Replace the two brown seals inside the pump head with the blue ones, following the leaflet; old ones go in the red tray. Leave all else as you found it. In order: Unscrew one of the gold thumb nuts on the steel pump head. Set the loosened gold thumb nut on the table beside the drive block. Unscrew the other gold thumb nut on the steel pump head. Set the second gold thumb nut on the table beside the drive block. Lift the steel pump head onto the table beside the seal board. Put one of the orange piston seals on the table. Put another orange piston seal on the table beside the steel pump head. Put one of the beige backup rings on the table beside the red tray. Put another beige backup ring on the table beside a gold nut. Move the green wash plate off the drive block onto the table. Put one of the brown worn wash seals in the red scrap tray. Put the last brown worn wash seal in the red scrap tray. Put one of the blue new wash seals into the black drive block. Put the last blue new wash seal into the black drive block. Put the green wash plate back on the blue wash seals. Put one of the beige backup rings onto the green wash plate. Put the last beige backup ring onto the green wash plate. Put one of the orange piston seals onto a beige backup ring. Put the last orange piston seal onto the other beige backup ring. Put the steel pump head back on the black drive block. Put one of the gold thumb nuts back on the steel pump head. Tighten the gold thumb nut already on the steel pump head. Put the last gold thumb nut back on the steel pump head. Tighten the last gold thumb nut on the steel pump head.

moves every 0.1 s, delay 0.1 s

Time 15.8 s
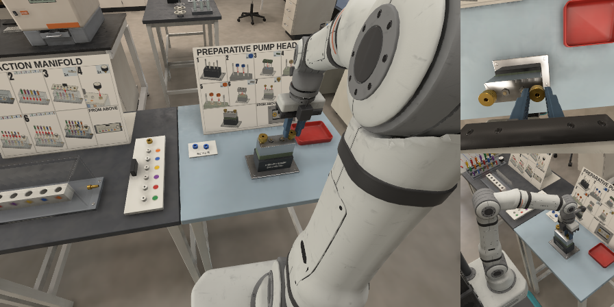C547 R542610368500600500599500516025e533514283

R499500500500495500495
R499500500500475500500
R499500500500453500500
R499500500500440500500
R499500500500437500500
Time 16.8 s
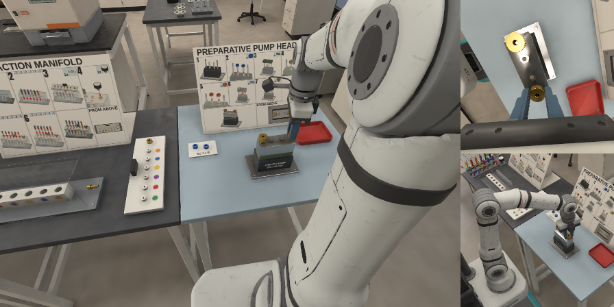C547 R542610368500600500486500599025e533514283

R499499500499437500500
R499499500499437500500
R499499500499438500500
R499499500499438500500
R499499500499438500500
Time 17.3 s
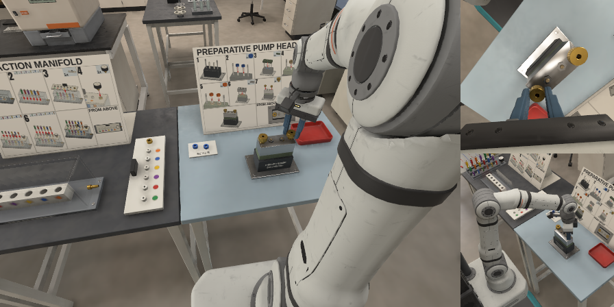C547 R542610368500600500405500532025e533514283

R499499500500437500500
R499499500500437500500
R499499500499437500500
R499499500499438500500
R499499500500438500500
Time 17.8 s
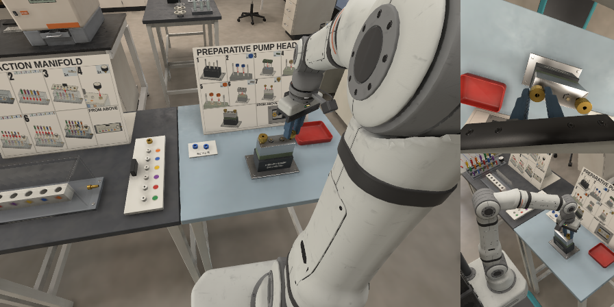C547 R542610368500600500430500429025e533514283

R499499500500438500500
R499499500500437500500
R499499500500437500500
R500499500500438500500
R500499500499438500500
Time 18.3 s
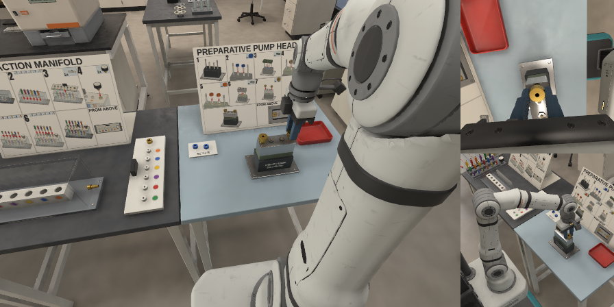C547 R542610368500600500533500405024e533514282

R500499500499438500500
R500499500499442500500
R500500500500463500500
R500500500500485500500
hold
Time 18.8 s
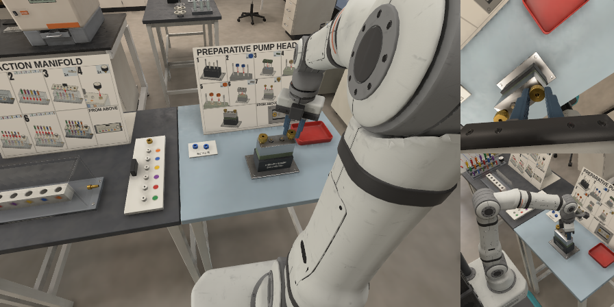C547 R542610368500600500594500465024e533514283

hold
R500500500500500500510
R500500500500500500506
hold
hold
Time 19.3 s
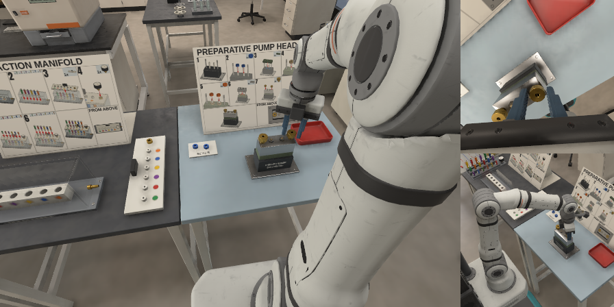C547 R542610368500600500594500466031e533514283

R500499500500505500500
R500499500500525500500
R500500500500547500500
R500500500501559500500
R500500500501561500500
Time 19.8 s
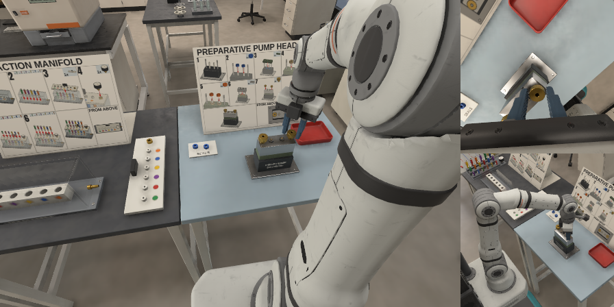C547 R542610368500600500570500429030e533514282

R500500500500562500500
R500500500500562500500
R500500500500562500500
R500499499500562500500
R500500500500562500500
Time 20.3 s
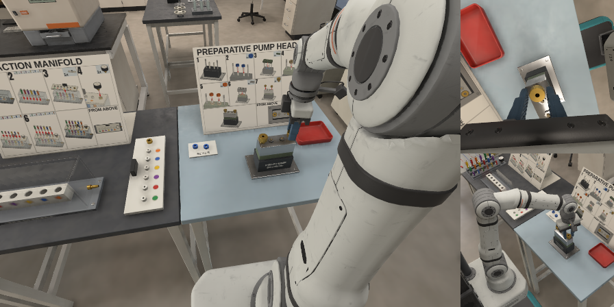C547 R542609368500600500467500406030e533514283

R500500500501562500500
R500500500501562500500
R500499500500562500500
R500500500500561500500
R500500500501561500500
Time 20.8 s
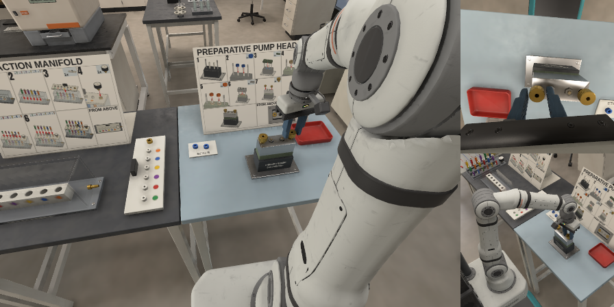C547 R542609368500600500401500488030e533514283

R500500500501562500500
R500500500501562501500
R500500500500562501500
R500499499500562500500
R500500500500562500500
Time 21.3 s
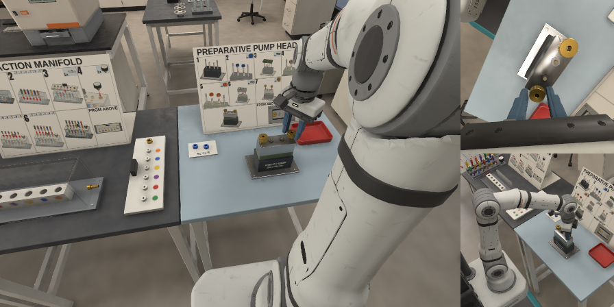C547 R542609368500600500444500583030e533514283

R500500501501562500500
R500500500501562500500
R500500500501561500500
R500500500501561500500
R500500500500562500500
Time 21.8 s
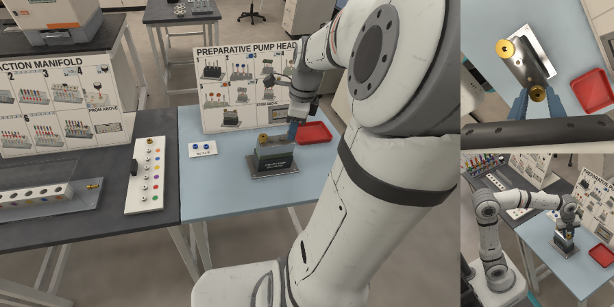C547 R542610368500600500549500587030e533514282

R500499499500562500500
R500500500501558500490
R500500500501537500500
R500500500500515500500
hold
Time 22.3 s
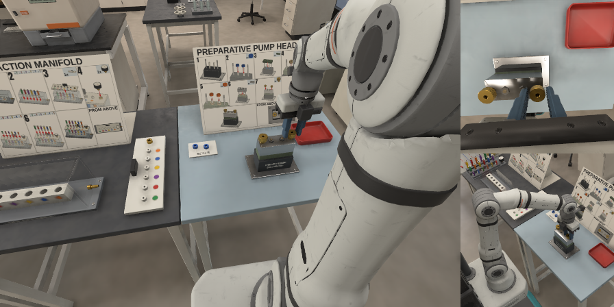C547 R542610368500600500599500517025e533514283

R499500500500496500500
R499500500500475500500
R499499500500452500500
R499499500500440500500
R499499500499438500500
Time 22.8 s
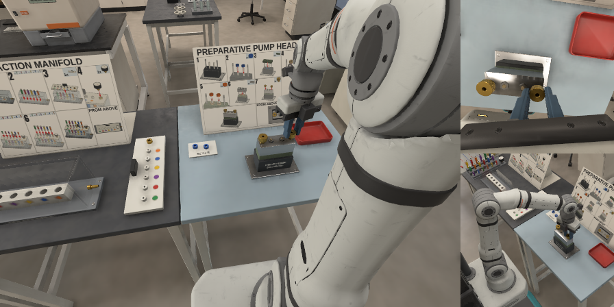C547 R542610368500600500582500557024e533514282

R499499500499437500500
R499499500499437500500
R499499500500437500500
R499499500499437500500
R499499500499437500500
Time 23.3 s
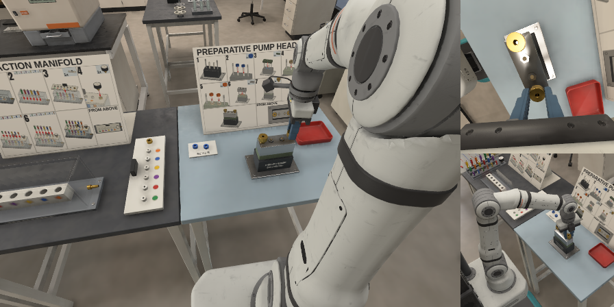C547 R542610368500600501486500599024e533514282

R499499499499438500500
R499499499499438500500
R499499499499437500500
R499499499499437500500
R499499499499437499500
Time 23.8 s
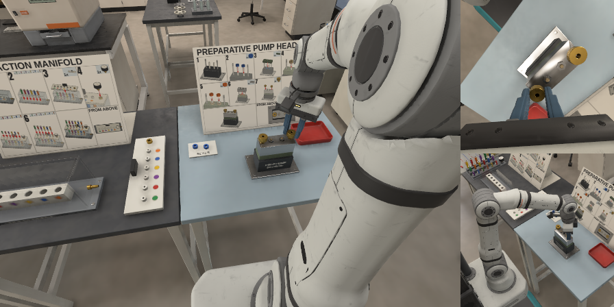C547 R542609368500600501405500531024e533514282

R499499499499437499500
R499499499499437499500
R500499499499438500500
R500499499499438500500
R500499499499437499500
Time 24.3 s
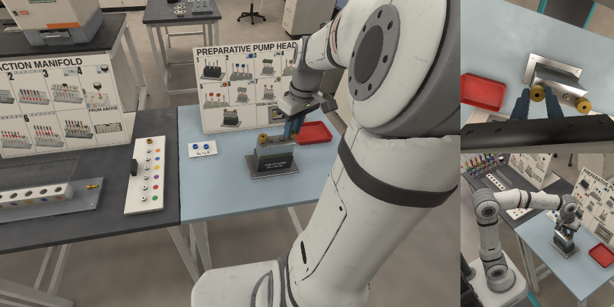C547 R542609368500600500429500429024e533514282

R500499499499438499500
R500499499499438500500
R500499500500438500500
R500499500500438500500
R500499500499438500500
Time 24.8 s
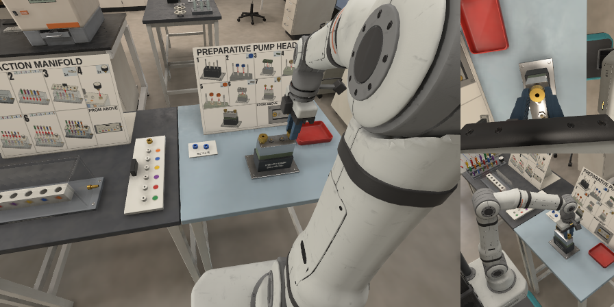C547 R542609368500600500533500405024e533514282

R500499500499438500500
R500500500500442500500
R500500500500463500500
hold
R500500500500498500500
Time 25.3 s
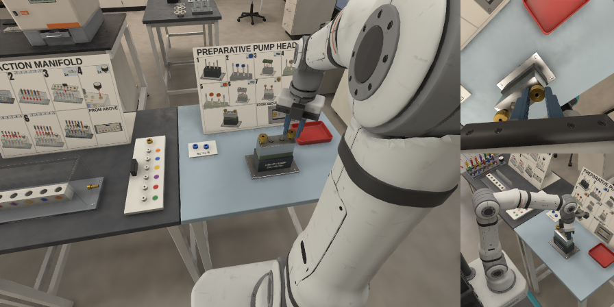C547 R542609368500600500594500465024e533514282

hold
R500500500500500500510
R500500500500500500506
hold
hold
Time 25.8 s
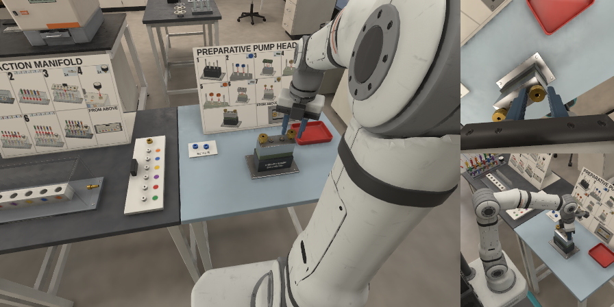C547 R542609368500600500594500465030e533514282

R500499500500504500500
R500499500500524500500
R500500500500547500500
R500500500500559500500
R500500500500562500500
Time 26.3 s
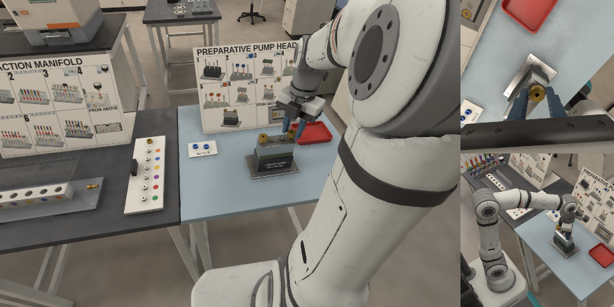C547 R542609368500600500562500421030e533514282

R500500500500562500500
R500500500501562500500
R500500500501562500500
R499499499500562500500
R500500500500561500500
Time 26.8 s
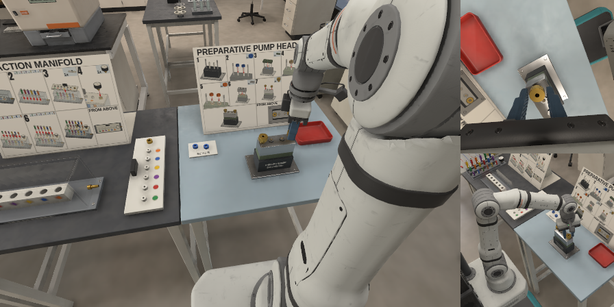C547 R542609368500600500457500410030e533514282

R500500500500561500500
R500500500500562500500
R500500500500562500500
R500500500501562500500
R500500500501562500500
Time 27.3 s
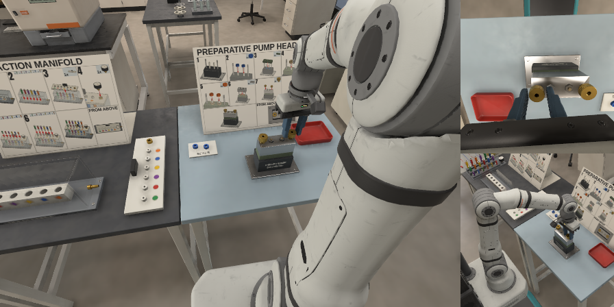C547 R542609368500600500400500498030e533514282

R500499499501562500500
R500500500500562501500
R500500500500562501500
R500500500500562500500
R500500500501561500500
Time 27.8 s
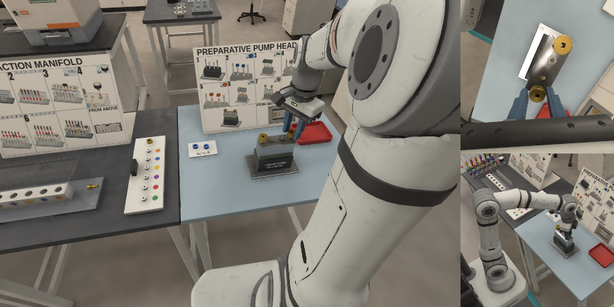C547 R542609368500600500454500589030e533514283

R500500500501561500500
R500499500501562500500
R500499500500562500500
R500500500500562500500
R500500500501562500500
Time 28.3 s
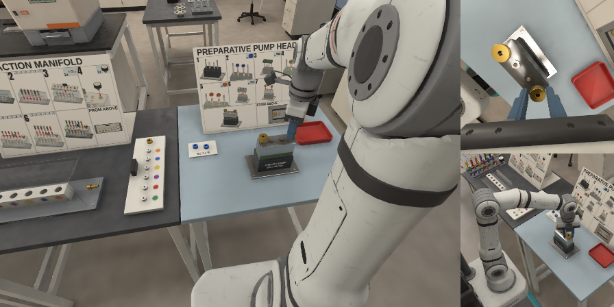C547 R542609368500600500559500581030e533514283

R500500500501562500500
R500499500501558500490
R500500500500537500500
R500500500500514500500
R500500500500502500500
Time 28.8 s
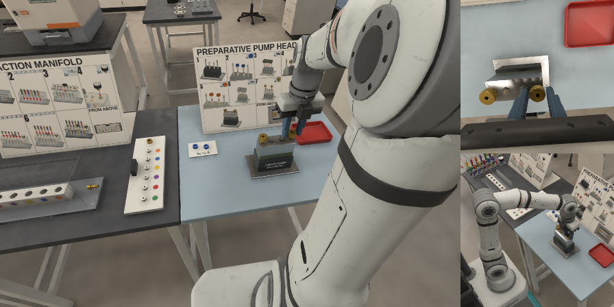C547 R542609368500600500599500517025e533514282

hold
hold
R499500500500496500500
R499500500500475500500
R499500500500453500500
R499500500500441500500
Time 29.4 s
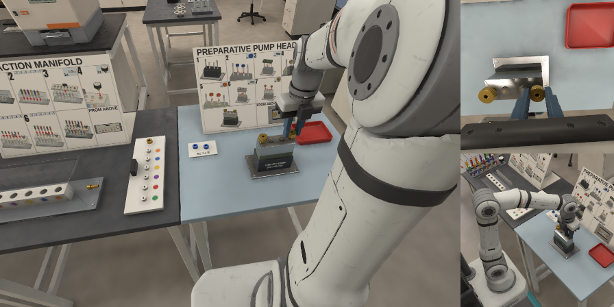C547 R542609368500600500592500538024e533514282

R499500500499438500500
R499500500499437500500
R499500500499437500500
R499500500499438500500
R499500500499438500500
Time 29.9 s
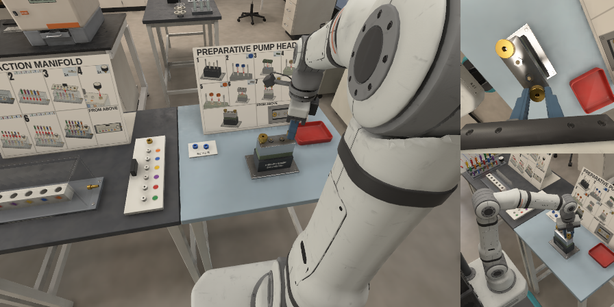C547 R542609368500600500508500600024e533514282

R499500500499437500500
R499500500499437500500
R499500500499437500500
R499500500499438500500
R499500500499438500500
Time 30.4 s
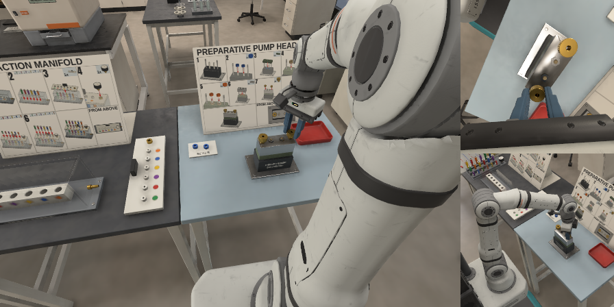C547 R542609368500600501414500551024e533514282

R499500500499438500500
R499500500499437499500
R499500500499437499500
R499500500499437500500
R499500500500437500500
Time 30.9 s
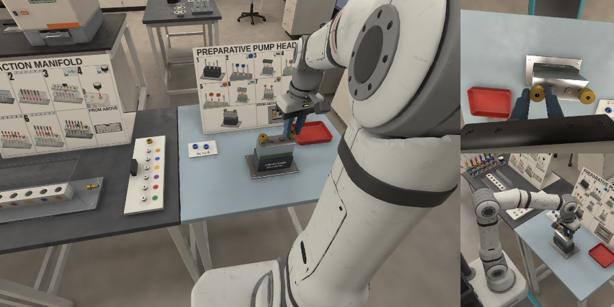C547 R542609368500600500416500446024e533514282

R499500500500438500500
R499500500499438500500
R499499500499437500500
R499499500499437500500
R499499500500438500500
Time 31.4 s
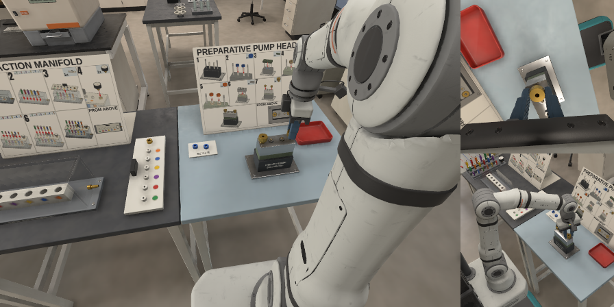C547 R542609368500600500511500401024e533514282

R499498500500438500500
R499498500499437500500
R499498500499441500500
R500499500500462500500
hold
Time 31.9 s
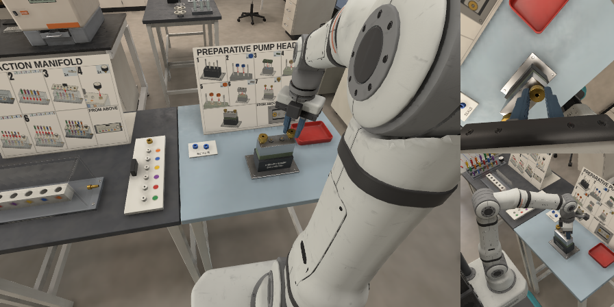C547 R542609368500600500592500461024e533514282

R500499499500498500500
hold
R500500500
R500498500
R500489499500504500500
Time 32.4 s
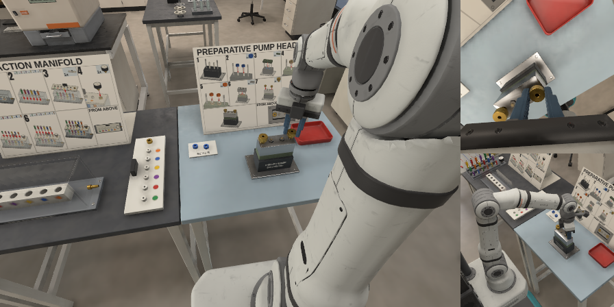C547 R542608368500600500594500465024e533514282

R502480498500508500504
R509483492500513500500
R517495487500517500500
R525514481500524500500
R529531477500530500500
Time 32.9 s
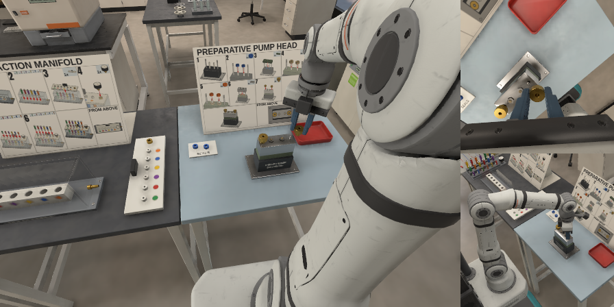C547 R549605363500600500581500442024e533514277

R529542477500534500500
R527545478500535500500
R524548480500534499500
R521548483500532499500
R515541488500526499500
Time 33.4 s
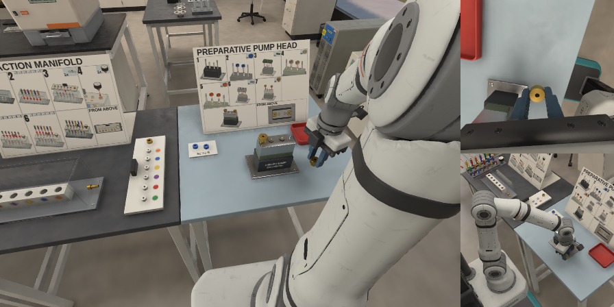C547 R562629352500600500534500406024e537514282

R508531493500517500500
R503521497500508500500
R501512499
R500506500
hold
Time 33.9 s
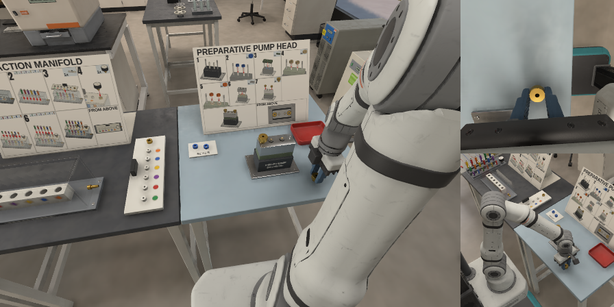C547 R565639351500600500518500402024e540516288

R500502500500500500500
hold
R500500500
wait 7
R500500500500500500511
hold
hold
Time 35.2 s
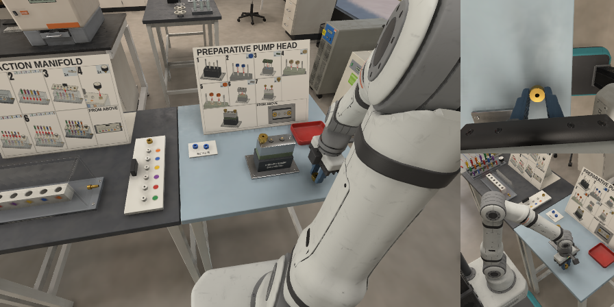C547 R565639350500600500518500402027e540516288

hold
hold
R500493500500502500500
R499483500500504500500
R494470502500513500500
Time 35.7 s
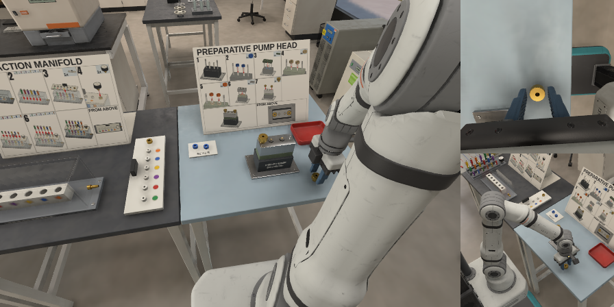C547 R564636350500600500515500401035e539515285

R486460504500526500500
R478455508500536500500
R470456510500539500500
R464460512500539500500
R460463513500540500500
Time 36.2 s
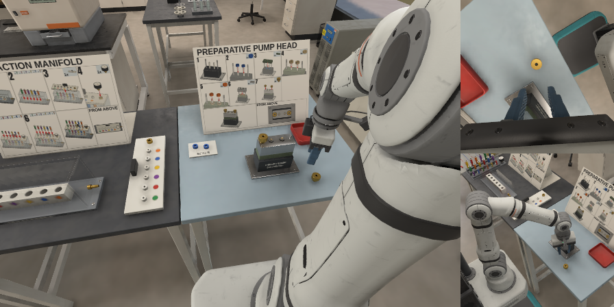C547 R552614354501600500458500409035e533513273

R457467514501540501500
R455471515501540501500
R453479515500539501500
R452488516500537501500
R460503514500533501500
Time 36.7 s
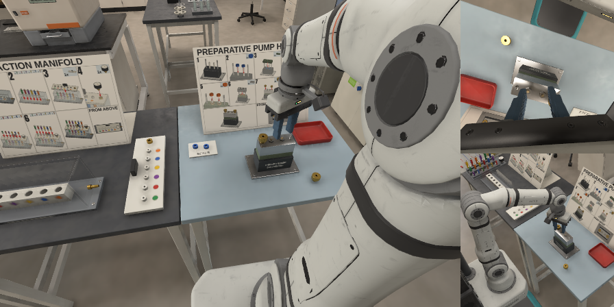C547 R529601362501600500409501458035e531513273

R473518509500528501500
R487524505500518501500
R495522502500508501500
R499513500
R500506499
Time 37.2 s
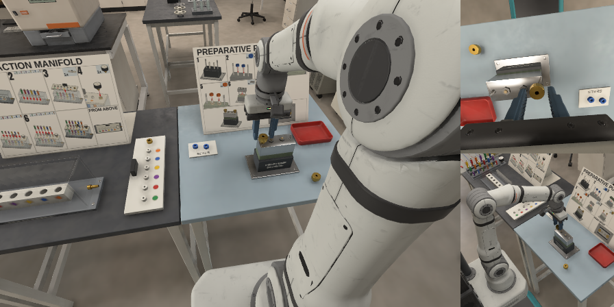C547 R521610364500600500401500485035e530514279

R500501500
hold
R500500500500500500482
hold
hold
hold
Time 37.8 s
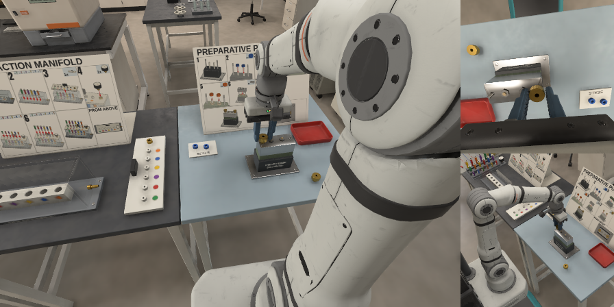C547 R521610364500600500401500485025e530514279

hold
R500500500500486500500
R500500500500464500490
R500500500500448499500
R500500500500444499500
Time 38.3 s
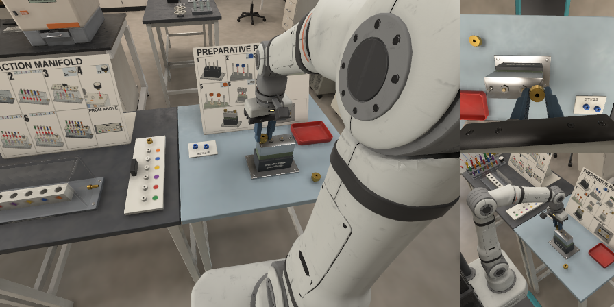C547 R521610364500600500411500454024e530514279

R500500500500443499500
R500500500500443499500
R500500500500443499500
R500500501500443499500
R500500501500443499500
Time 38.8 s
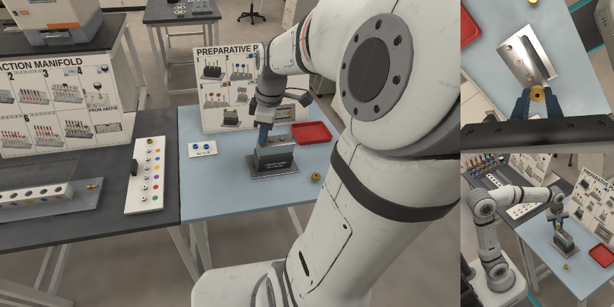C547 R521610364500600500493500400024e530514279

R500500501500444499500
R500500501500444500500
R500500501499443500500
R500500501499443499500
R500500501500444499500
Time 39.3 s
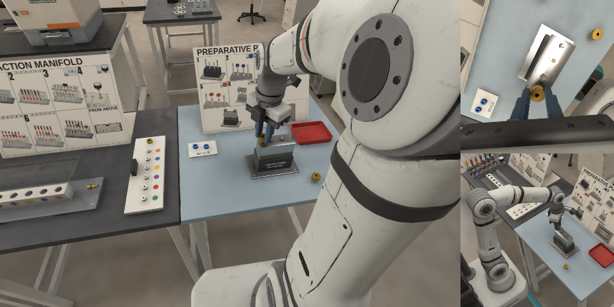C547 R521610364500600500581500441024e530514279

R500500501500458499500
R500500501500479500500
hold
hold
R500500501500500500510
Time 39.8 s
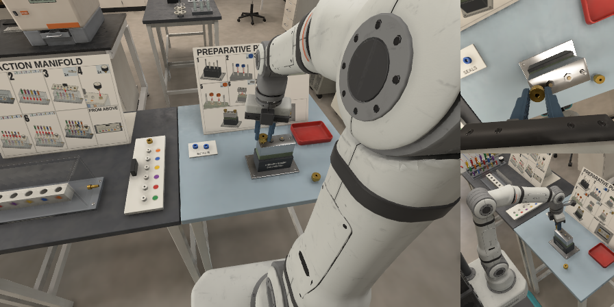C547 R521610364500600500599500486024e530514279

R500500501500500500507
hold
hold
R500499499500501500500
R500499499500516500500
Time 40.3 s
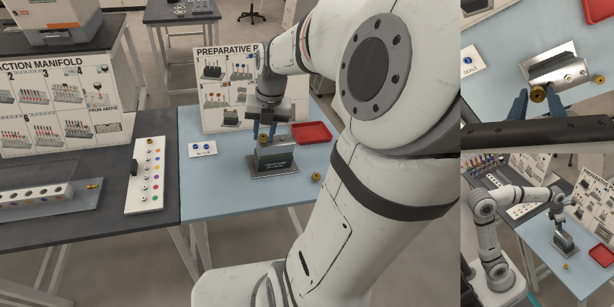C547 R521610364500600500599500487031e530514279

R500500500500540500500
R500500500500556500500
R500500500500561500500
R500500500501562500500
R500500500501562500500
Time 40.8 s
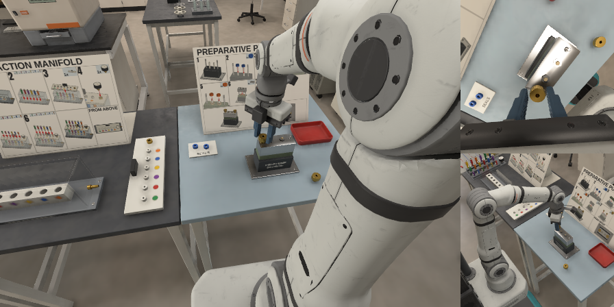C547 R521610364500600500559500419031e530514279

R500500500500562500500
R500500500500562500500
R500500500500562500500
R500499500501561501500
R500499500501561501500
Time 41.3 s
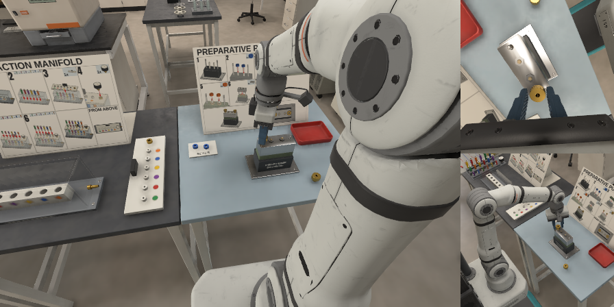C547 R521610364500600500454500411031e530514279

R500500500500562500500
R500500500500562500500
R500500500500562500500
R500500500501562501500
R500500500501562501500
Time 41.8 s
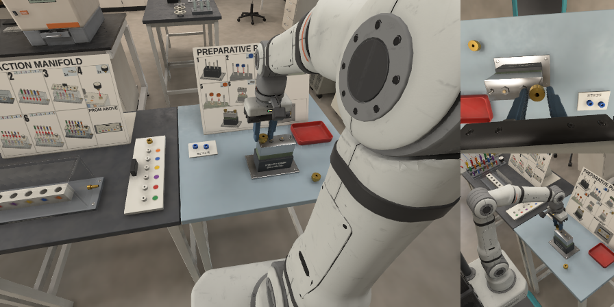C547 R521610364500600500400500502031e530514279

R500500500500562500500
R500500500500562500500
R500500500500561500500
R500499499501561501500
R500499500501562501500
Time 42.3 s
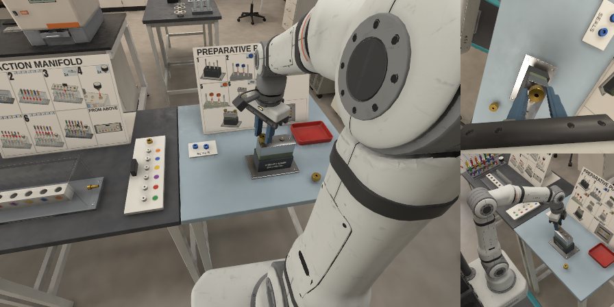C547 R521610364500600500456500590031e530514279

R500500500501562500500
R500500500500562500500
R500500500500562500500
R500500500501562500500
R500500500501561500490
